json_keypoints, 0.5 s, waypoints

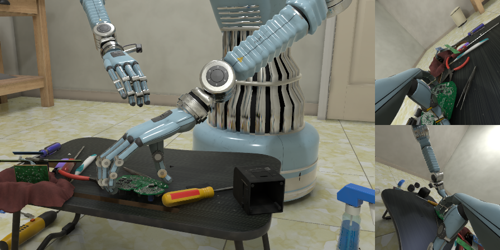R 540 -75 396, -5 20 -98, 50 85 15, 108, tips 16 23 126, 25 155 127, 7 155 127, -11 156 122, -28 156 103. L 739 128 286, 3 7 -100, -79 61 2, 96, tips 16 -33 127, 24 -146 127, 6 -144 127, -11 -140 122, -28 -143 106. Camera 1193 593 561, -77 -59 -25, -61 79 0
{"right": {"points": [546.1, -98.9, 513.8, 507.7, -129.7, 387.1, 572.3, -20.8, 405.6], "thumb": [16.1, 22.8, 126.3], "index": [24.9, 155.2, 127.3], "middle": [6.5, 155.1, 127.3], "ring": [-11.4, 155.8, 122.5], "little": [-28.0, 155.9, 103.0]}, "left": {"points": [735.5, 119.8, 405.7, 692.7, 162.9, 287.1, 784.8, 92.6, 285.0], "thumb": [16.3, -32.6, 127.0], "index": [24.5, -146.0, 127.1], "middle": [6.4, -144.0, 127.1], "ring": [-11.2, -139.9, 122.2], "little": [-27.6, -143.0, 106.4]}}

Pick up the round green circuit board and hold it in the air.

{"right": {"points": [545.4, -99.4, 513.4, 506.9, -130.5, 386.8, 571.3, -21.4, 405.1]}, "left": {"points": [738.1, 117.6, 404.2, 693.8, 160.5, 287.2, 783.5, 94.4, 282.1], "thumb": [16.8, -35.0, 128.1], "index": [24.8, -144.3, 128.1], "middle": [6.4, -143.8, 127.2], "ring": [-11.2, -139.6, 122.2], "little": [-27.6, -143.2, 105.7]}}
